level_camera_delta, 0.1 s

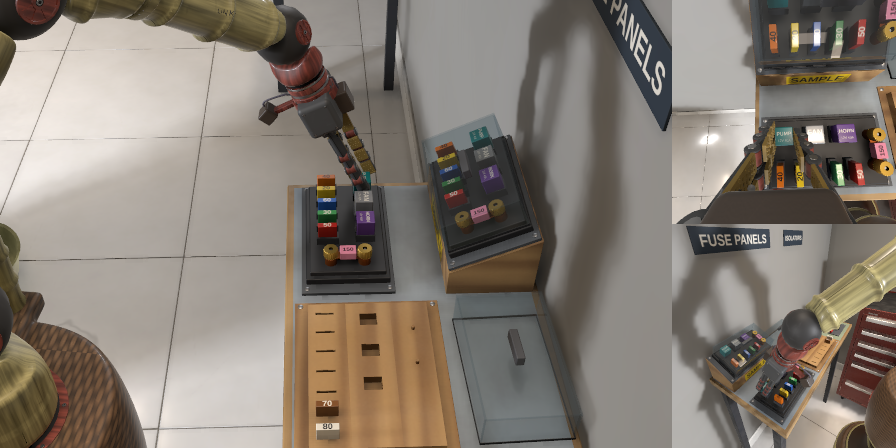R 37 849 1044, 41 91 2, 3 0 -100, 27. Camera 906, 0 68 74, 100 0 0

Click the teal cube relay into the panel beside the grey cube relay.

R499522499500500502473
